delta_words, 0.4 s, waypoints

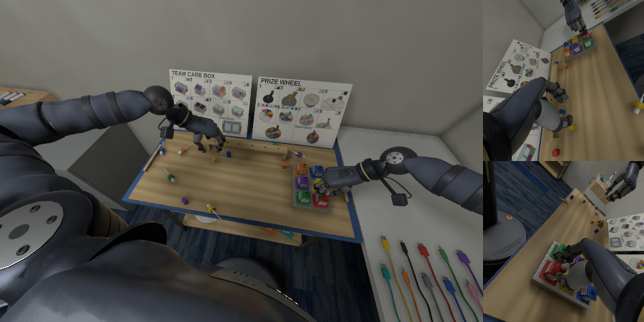R 302 527 254, 1 100 -1, -99 1 15, 17, tips 14 31 124, 24 63 125, 5 62 124, -9 40 61, -20 39 55. L -110 432 386, 0 100 0, -98 0 -20, 34, tips 15 -23 124, 24 -71 125, 6 -72 126, -10 -41 66, -21 -39 59. Base. Head 23 53. Camera 625, 0 79 61, 100 0 0

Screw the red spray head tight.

R right 0 tipaway 1 cw 34 close 15t504520493i497490497m500492497r500501496l500501497 L right 0 open 1t500499500r500500500l500500500 B500500500
